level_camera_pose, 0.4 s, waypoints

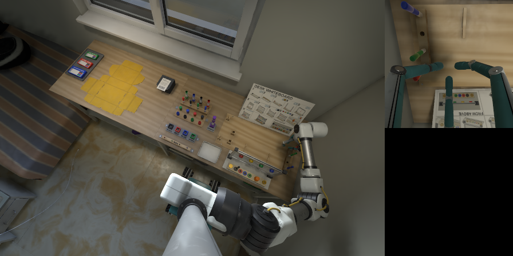R 635 1111 307, 1 100 0, -56 0 83, 25, tips 0 -19 200, 17 10 200, -16 10 200. Base. Camera 1254, -1 93 36, 100 1 0
R659778327501600500444500583025t500500500i500500500m500500500 B500500500

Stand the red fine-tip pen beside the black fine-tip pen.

R660779326500600500443500582026m499500501 B500497500
